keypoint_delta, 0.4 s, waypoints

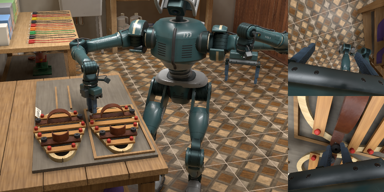R -239 772 1574, 1 100 0, 69 -1 -72, 24. L 415 581 1483, 0 100 0, -96 0 28, 110. Base. Camera 855, 0 41 91, 100 0 0

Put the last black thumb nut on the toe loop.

R500507500517500483483500517 L500500500 B500500500
